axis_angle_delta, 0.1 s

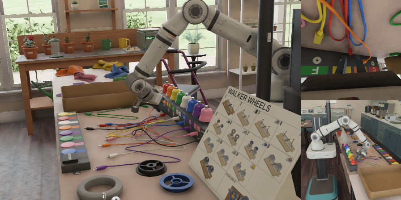R 292 446 833, 41 -58 -70, 82 58 0, 24. Base. Camera -1252 827 1302, 95 -20 -26, -22 -97 -4

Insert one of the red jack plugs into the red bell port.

position: 0.2 -0.3 -1.4; rotation: 0.93 0.12 -0.36 0.1
base: 0.0 0.0 0.0
